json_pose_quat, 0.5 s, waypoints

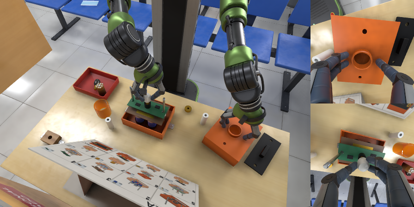R 508 34 151, 4 -7 -100, 18 -98 7, 18, tips 0 -17 144, 12 17 146, -12 18 146. L 514 361 75, 0 -1 -100, 46 89 -1, 63, tips 0 41 146, 12 -39 147, -12 -39 147. Base. Camera 888 181 693, -54 -17 -82, -27 96 -2
{"right": {"position": [0.508, 0.034, 0.151], "rotation": [0.035, 0.995, 0.092, 0.016], "gripper": 0.018, "thumb": [0.000, -0.017, 0.144], "index": [0.012, 0.017, 0.146], "middle": [-0.012, 0.018, 0.146]}, "left": {"position": [0.514, 0.361, 0.075], "rotation": [0.000, 0.236, 0.972, -0.007], "gripper": 0.063, "thumb": [0.000, 0.041, 0.146], "index": [0.012, -0.039, 0.147], "middle": [-0.012, -0.039, 0.147]}, "base": [0.000, 0.000, 0.000]}

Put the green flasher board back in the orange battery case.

{"right": {"position": [0.510, 0.035, 0.150], "rotation": [0.036, 0.901, -0.433, 0.002], "gripper": 0.003, "thumb": [0.000, 0.003, 0.136], "index": [0.012, 0.002, 0.140], "middle": [-0.012, -0.001, 0.139]}, "left": {"position": [0.514, 0.362, 0.075], "gripper": 0.062, "index": [0.012, -0.039, 0.146]}}
